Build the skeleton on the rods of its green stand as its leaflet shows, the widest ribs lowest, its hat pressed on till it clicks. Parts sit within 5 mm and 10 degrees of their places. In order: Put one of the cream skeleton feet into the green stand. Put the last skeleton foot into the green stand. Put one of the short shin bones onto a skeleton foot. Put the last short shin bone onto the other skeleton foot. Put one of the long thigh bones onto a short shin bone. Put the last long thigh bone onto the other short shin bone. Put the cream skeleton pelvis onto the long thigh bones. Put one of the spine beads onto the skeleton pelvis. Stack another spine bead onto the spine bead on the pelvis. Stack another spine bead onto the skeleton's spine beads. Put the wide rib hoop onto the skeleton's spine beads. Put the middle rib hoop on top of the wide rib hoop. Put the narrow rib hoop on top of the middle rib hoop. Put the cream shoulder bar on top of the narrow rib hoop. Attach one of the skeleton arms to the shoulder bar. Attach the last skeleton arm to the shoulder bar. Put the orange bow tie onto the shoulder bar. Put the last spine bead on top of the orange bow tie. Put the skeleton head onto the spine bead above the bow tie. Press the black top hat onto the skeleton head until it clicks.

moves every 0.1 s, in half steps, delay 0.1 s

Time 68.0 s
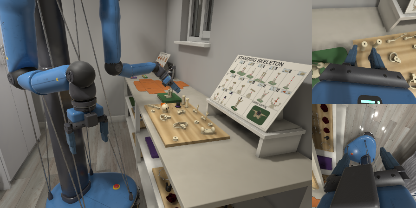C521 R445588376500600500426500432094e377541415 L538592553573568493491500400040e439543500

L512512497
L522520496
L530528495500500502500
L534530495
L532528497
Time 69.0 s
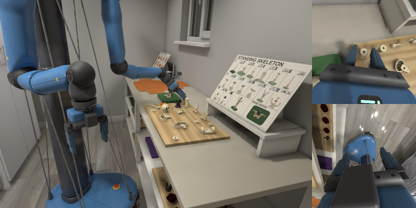C521 R445588376500600500426500432094e377541415 L548602551572569493491500400040e446543506

L500500500
L500500500500500500460
L500500500
hold
hold
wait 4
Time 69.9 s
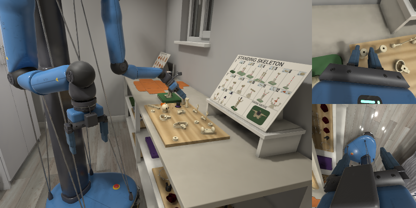C521 R445588376500600500426500432094e377541415 L549602551573569493491500400023e446543506

hold
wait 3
L500490500
L500480500
L500464500
L498452504500498500500
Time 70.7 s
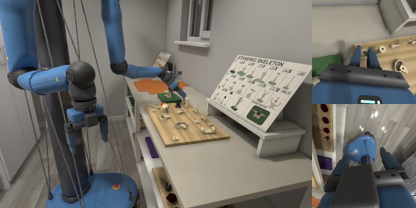C521 R445588376499600500426500432094e377541415 L549600551572569493491500400022e445543506

L492452521498486502500
L484458538499474506500
L479462548501468506500
L477466552500464504500
L475466553500462502500
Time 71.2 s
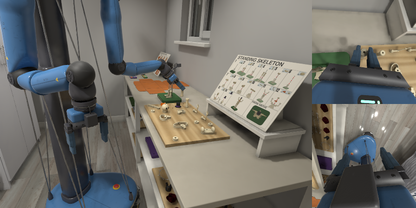C521 R445588376499600500426500432094e377541415 L545588558570571505507500400022e443543504

L473462551502462500500
L473460549502464498500
L472460545502466498500
L476464539502470498500
L479470532504476496500
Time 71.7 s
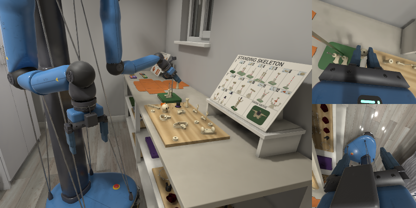C521 R445588376500600500426500432094e377541415 L538578572565571529541500409022e441543502

L483480528502482496500
L486486521502488498500
L491492513
L495498507500498500500
hold
